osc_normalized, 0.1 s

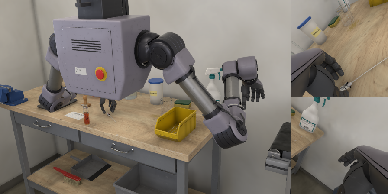R 486 -386 210, 0 0 -100, 100 0 0, 96, tips 15 -12 123, 26 105 124, 5 106 125, -16 106 122, -40 102 103. L 482 406 35, 0 0 -100, -84 54 0, 32, tips 15 -23 124, 23 -71 125, 5 -70 125, -13 -70 122, -33 -72 109. Base. Camera -822 -680 718, 80 50 -34, 52 -85 -4

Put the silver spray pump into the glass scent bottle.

[0.000, 0.000, 0.000, 0.000, 0.000, 0.000, -1.00, 0.000, 0.000, 0.000, 0.000, 0.000, 0.000, 0.000, 0.000, 0.000, 0.000, 0.000, 0.000, 0.000, 0.000, 0.000, -0.002, -0.004, -0.032, -0.003, 0.000, 0.006, 0.33, 0.000, 0.000, 0.000, 0.000, 0.000, 0.000, 0.000, 0.000, 0.000, 0.000, 0.000, 0.000, 0.000, 0.000, 0.000, 0.000, 0.000, 0.000]
